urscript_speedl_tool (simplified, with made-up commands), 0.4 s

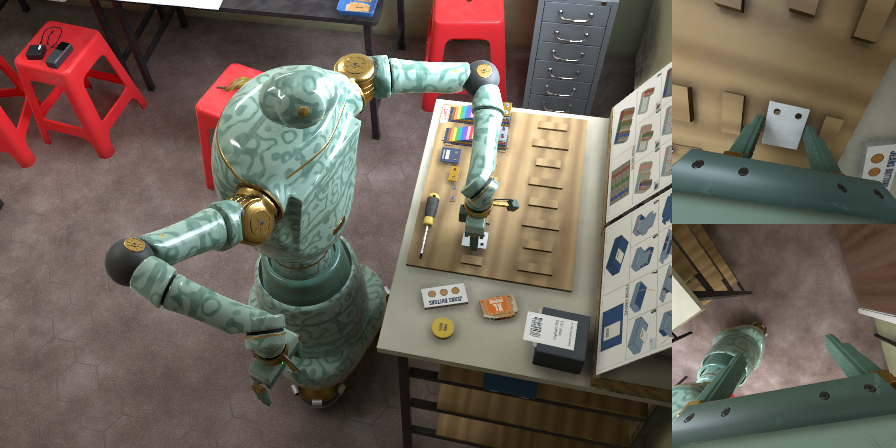R -254 1473 652, 0 100 0, -52 0 -86, 110. L 207 1671 1110, 1 100 0, -25 0 -97, 56. Base. Camera 1701, -8 82 57, 100 9 0

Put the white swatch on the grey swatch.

right: speedl(in_tool([0.000, 0.000, 0.000, 0.00, 0.00, 0.00]), a=5)
right: rq_move(0)
left: speedl(in_tool([0.001, 0.001, 0.002, 0.00, 0.00, 0.00]), a=5)
left: rq_move(158)
set_base([0.000, 0.000, 0.000])
